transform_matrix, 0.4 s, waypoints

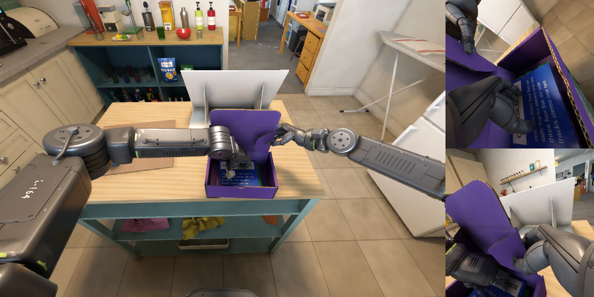R 538 -146 1015, -5 84 -55, 99 13 10, 9, tips 13 32 101, 17 53 103, 4 55 103, -10 55 102, -23 57 92. L 505 -50 907, 11 18 -98, -45 89 11, 50, tips 13 -9 104, 17 -74 105, 3 -69 105, -10 -70 102, -23 -72 91. Base. Head 0 47. Camera 130 -1 1415, 68 0 -73, 0 -100 0
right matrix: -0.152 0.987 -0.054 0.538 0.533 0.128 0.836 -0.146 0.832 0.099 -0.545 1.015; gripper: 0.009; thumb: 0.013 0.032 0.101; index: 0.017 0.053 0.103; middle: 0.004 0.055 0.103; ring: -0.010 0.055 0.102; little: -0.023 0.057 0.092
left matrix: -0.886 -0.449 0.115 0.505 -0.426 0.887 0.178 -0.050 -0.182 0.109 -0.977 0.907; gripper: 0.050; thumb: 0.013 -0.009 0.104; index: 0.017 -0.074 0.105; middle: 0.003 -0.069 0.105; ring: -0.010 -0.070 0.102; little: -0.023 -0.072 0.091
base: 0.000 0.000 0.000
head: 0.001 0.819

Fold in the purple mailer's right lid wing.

right matrix: -0.135 0.990 -0.024 0.550 0.529 0.093 0.843 -0.126 0.838 0.101 -0.537 1.018; gripper: 0.000; thumb: 0.017 0.058 0.088; index: 0.017 0.030 0.094; middle: 0.004 0.043 0.100; ring: -0.010 0.049 0.100; little: -0.023 0.053 0.092
left matrix: -0.888 -0.451 0.095 0.505 -0.425 0.881 0.210 -0.046 -0.178 0.146 -0.973 0.894; gripper: 0.051; index: 0.020 -0.075 0.106; middle: 0.004 -0.069 0.105; ring: -0.010 -0.069 0.102
